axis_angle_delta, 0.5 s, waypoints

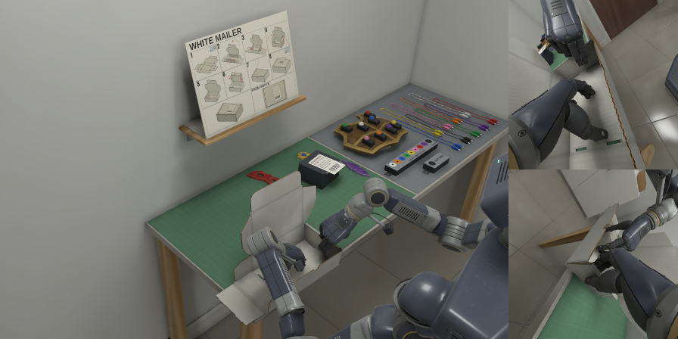R 534 -10 808, 43 -8 -90, -4 99 -11, 5, tips 21 45 125, 22 67 124, 7 62 129, -10 43 56, -22 42 51. L 533 150 779, 2 -1 -100, -20 98 -1, 78, tips 15 0 125, 24 -94 125, 6 -93 125, -10 -40 66, -21 -39 60. Base. Camera -263 921 1952, 64 -51 -58, -62 -78 1

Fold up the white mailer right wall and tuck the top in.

right position: 0.1 0.5 -0.6; rotation: 0.30 0.95 -0.03 25.4; gripper: 0.0; thumb: -0.3 2.1 -0.9; index: 0.1 1.3 0.2; middle: -0.3 -2.3 -1.1; ring: 0.0 0.0 -0.1; little: 0.1 -0.1 0.1
left position: -0.1 0.1 -1.7; rotation: -0.49 0.87 0.01 0.9; gripper: 6.4; thumb: -0.1 -0.8 0.1; index: 0.0 0.1 0.0; middle: -0.1 -0.7 0.2; little: 0.0 0.0 -0.1
base: 0.0 0.0 0.0
